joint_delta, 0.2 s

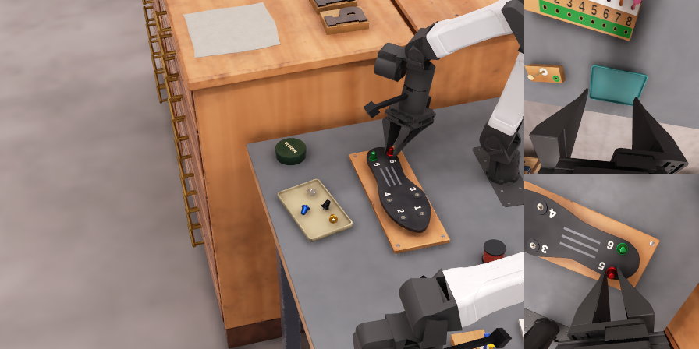R joints -40 -12 137 52 75 103, 287 -377 828, 22 16 -96, 61 -79 0, 19. L joints 0 24 78 77 88 2, 396 295 889, 1 -4 -100, -4 100 -4, 75. Camera 725 1032 2048, -8 -75 -66, -99 16 -6

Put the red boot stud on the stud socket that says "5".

R500488500505500501513
